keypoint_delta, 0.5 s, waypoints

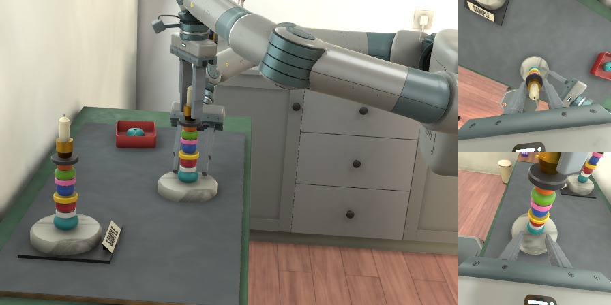R -52 690 1690, -7 70 -71, -100 0 9, 58. L -56 531 1654, 0 100 0, -53 0 85, 43. Camera 743, 2 36 93, 100 -6 0

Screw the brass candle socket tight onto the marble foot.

R500505499506502502497502503 L500500501472500430527500568
